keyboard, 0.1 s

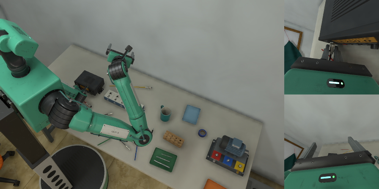R -90 870 916, 1 31 95, 93 34 -12, 110. L -499 1541 1188, -38 47 80, 49 83 -25, 17. Base. Camera 2388, 2 81 59, 100 -2 0

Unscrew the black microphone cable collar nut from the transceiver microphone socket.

L> k2 l5 x7
